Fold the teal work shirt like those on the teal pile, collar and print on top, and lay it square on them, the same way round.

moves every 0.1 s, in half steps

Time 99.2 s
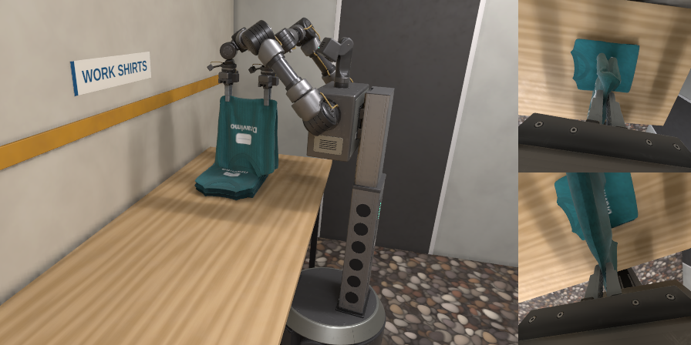C520 R512580687500600500535499594007e550505742 L468580704500600500535500594008e502509650

B512501562
B511501558
B510501553
B509501549
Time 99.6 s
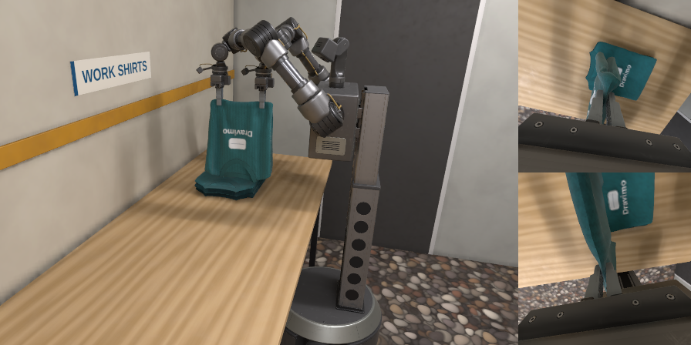C520 R507580673500600500518499598007e535505734 L461580682500600500518500598008e504509634

B508501543
B507501537
L503500503 B506501531
R501498504 L501500504 B505501527
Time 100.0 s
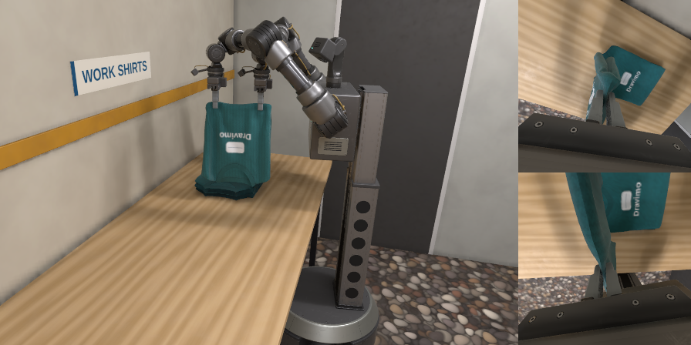C520 R505580664500600501507499600007e526505726 L459580668500600500507500600008e507509624

B504501521
B503501515
R501500502 L501498502 B501501508
hold
